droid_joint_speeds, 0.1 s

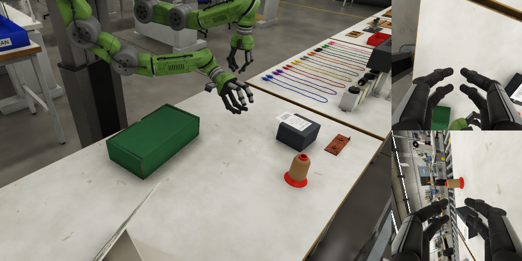R joints -34 9 29 58 98 74 50, 682 -29 144, 85 -37 -37, -34 15 -93, 30, tips 19 -23 147, 18 23 147, -18 23 147, -18 -23 147. L joints 0 8 68 37 62 -149 -118, 571 195 180, -1 -2 -100, 100 0 -1, 12, tips 18 14 147, 18 -14 147, -18 -14 147, -18 14 147. Torso joints 786. Base. Camera 919 -875 663, -37 71 -60, 88 47 3

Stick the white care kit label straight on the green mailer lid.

[0.01, -0.06, 0.03, 0.06, 0.01, 0.00, -0.02, 0.76, 0.000, 0.000, 0.000, 0.000, 0.000, 0.000, 0.000, 0.000, 0.000, 0.000, 0.000, 0.000, -0.03, -0.05, 0.06, 0.01, 0.01, -0.02, 0.04, 0.90, 0.000, 0.000, 0.000, 0.000, 0.000, 0.000, 0.000, 0.000, 0.000, 0.000, 0.000, 0.000, 0.000, 0.141, 0.187, 0.14]
